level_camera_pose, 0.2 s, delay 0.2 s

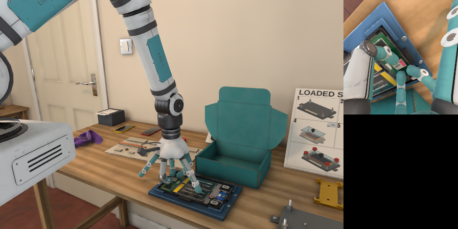R -11 423 717, 1 100 -1, 53 0 85, 22, tips 0 -19 133, 106 -34 135, 11 15 132, -11 16 132, -107 -35 134. Base. Camera 442, -1 27 96, 100 4 0
R497606429501600499553500585022t500500500i500500500m500500500r500500500l500500500 B500500500

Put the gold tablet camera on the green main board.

R498603429501600499553500585023t500501500i505498497l497499497
